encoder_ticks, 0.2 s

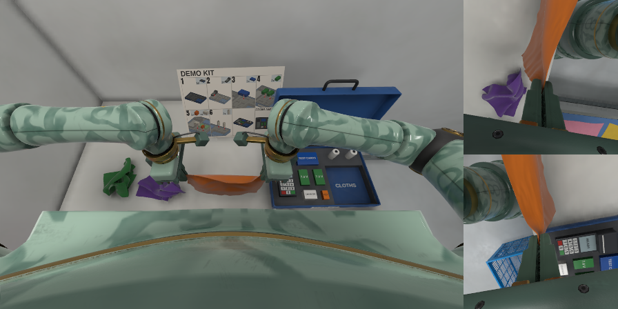R joints 51 34 -76 130 105 -121 40, 258 -90 276, -9 9 -99, 100 1 -9, 2. L joints 64 44 -89 134 101 -103 32, 255 132 277, -9 -9 -99, -100 -1 9, 2. Torso joints 523. Base. Head 0 63. Camera 84 0 741, 45 0 -89, 0 -100 0
2630,2433,1188,3528,3246,669,2507,2,2779,2553,1033,3573,3194,879,2414,2,523,0,0,2048,2047,2765

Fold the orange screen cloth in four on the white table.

2655,2411,1141,3499,3305,648,2542,0,2794,2517,996,3547,3252,848,2452,0,523,0,0,2048,2047,2765
